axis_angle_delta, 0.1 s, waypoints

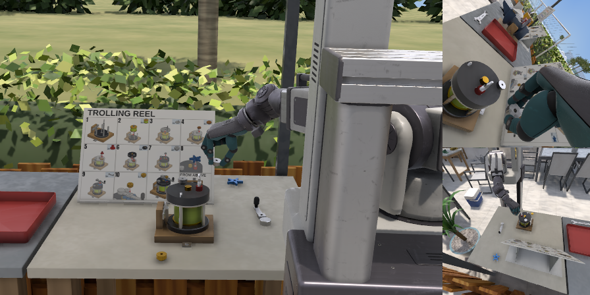R 541 361 193, 21 14 -97, 13 98 17, 17, tips 15 30 121, 23 60 122, 7 63 123, -8 29 64, -17 31 56. Base. Camera -757 324 621, 96 2 -29, 3 -100 3

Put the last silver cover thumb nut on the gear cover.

position: -1.9 2.6 0.9; rotation: -0.18 0.18 0.97 7.1; gripper: 0.2; thumb: 0.1 1.4 -0.5; index: -0.1 -0.4 -0.1; middle: -0.1 -0.7 -0.3; ring: 0.0 0.0 -0.1; little: 0.1 0.0 0.1
base: 0.0 0.0 0.0
